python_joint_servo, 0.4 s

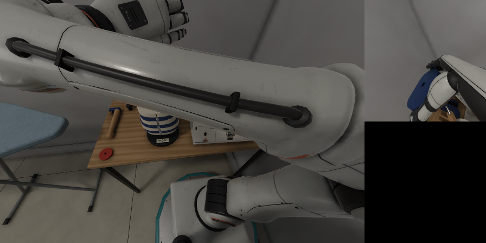R joints -68 -21 105 -127 121 106, 452 201 463, 94 9 -34, 20 -93 31, 136, tips 21 -20 171, 31 159 173, 6 153 177, -21 176 162, -47 155 141. Torso joints 195. Base. Camera 17 147 538, 64 -8 -76, -13 -99 0
arm.servo_j([-1.185, -0.360, 1.824, -2.221, 2.103, 1.859])
arm.gripper.move(0.136)
arm.move_thumb(0.021, -0.020, 0.171)
arm.move_index(0.031, 0.159, 0.173)
arm.move_middle(0.006, 0.153, 0.177)
arm.move_ring(-0.021, 0.176, 0.162)
arm.move_little(-0.047, 0.155, 0.141)
torso.move(0.195)
base.move(0.000, 0.000, 0.000)

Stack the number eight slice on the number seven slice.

arm.servo_j([-1.336, -0.339, 1.965, -2.508, 2.511, 2.028])
arm.move_thumb(0.020, -0.008, 0.174)
arm.move_middle(0.006, 0.139, 0.179)
arm.move_ring(-0.021, 0.175, 0.162)
